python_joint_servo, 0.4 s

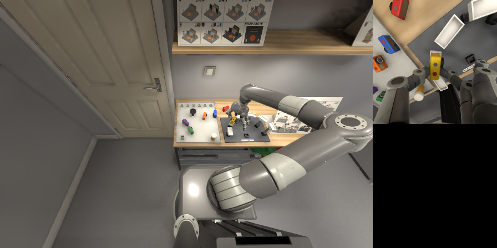R joints 74 69 72 108 127 -80 -2, 545 -203 130, 1 -1 -100, -60 -80 0, 18, tips 0 -22 175, 30 103 173, 0 19 177, -30 99 175. Torso joints 874. Base. Camera 10 156 890, 55 -1 -84, -1 -100 0
arm.servo_j([1.287, 1.209, 1.265, 1.890, 2.221, -1.389, -0.039])
arm.gripper.move(0.018)
arm.move_thumb(0.000, -0.022, 0.175)
arm.move_index(0.030, 0.103, 0.173)
arm.move_middle(0.000, 0.019, 0.177)
arm.move_ring(-0.030, 0.099, 0.175)
torso.move(0.874)
base.move(0.000, 0.000, 0.000)

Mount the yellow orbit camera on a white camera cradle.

arm.servo_j([1.284, 1.215, 1.257, 1.890, 2.209, -1.381, -0.038])
arm.gripper.move(0.003)
arm.move_thumb(0.000, -0.008, 0.170)
arm.move_index(0.030, 0.108, 0.170)
arm.move_middle(0.000, -0.004, 0.167)
arm.move_ring(-0.030, 0.098, 0.175)
